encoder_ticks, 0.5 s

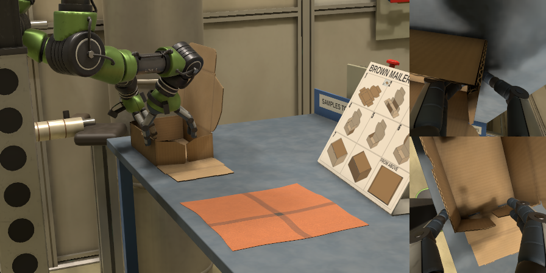R joints -25 -15 101 33 -103 31, 307 -17 77, 19 31 -93, 97 -19 13, 106, tips 0 -60 146, 12 60 147, -12 66 145. L joints -22 -29 102 -39 -75 -48, 311 201 27, 34 -12 -93, 0 99 -13, 14, tips 0 14 143, 12 -17 144, -12 -16 144. Torso joints 784. Base. Camera -243 -1759 536, 34 91 -25, 93 -36 -4
1758,1883,3196,2425,872,2401,106,0,-60,146,12,60,147,-12,66,145,1794,1716,3211,1607,1200,1501,14,0,14,143,12,-17,144,-12,-16,144,784,0,0,2048

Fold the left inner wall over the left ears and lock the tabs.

1763,1887,3186,2430,867,2399,103,0,-60,146,12,60,147,-12,60,147,1760,1727,3197,1578,1162,1524,0,0,7,141,12,-13,144,-12,-10,143,784,0,0,2048
